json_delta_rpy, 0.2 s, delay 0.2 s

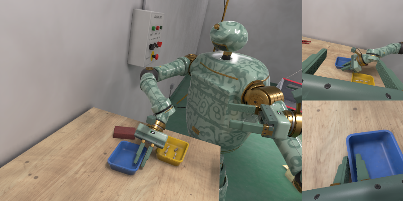R 573 201 924, 55 45 -70, 74 -65 17, 15. L 395 355 1175, 71 -69 -13, -70 -72 -1, 110. Camera 850 684 1404, -46 -79 -40, -89 44 15

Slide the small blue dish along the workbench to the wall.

{"right": {"position": {"x": 0.7, "y": -0.1, "z": 0.2}, "grip": 0.09}}
